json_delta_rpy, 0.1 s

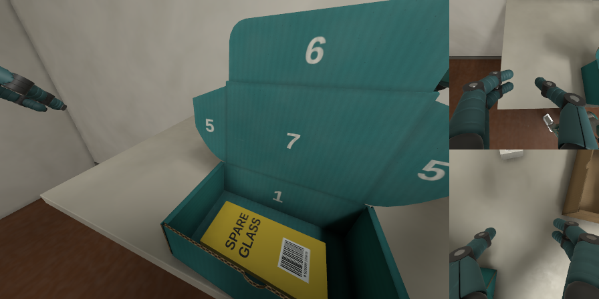R 462 -358 953, 35 -13 -93, -28 -96 3, 95, tips 0 -57 145, 12 55 146, -12 56 147. L 461 304 1004, 61 -28 -74, -43 -90 0, 35, tips 0 27 146, 12 -26 147, -12 -25 147. Base. Head 0 30. Camera 199 -1 1059, 86 0 -50, 0 -100 0

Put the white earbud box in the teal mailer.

{"base": {"forward": 11.3, "left": 0.5, "turn_left": 2.2}}
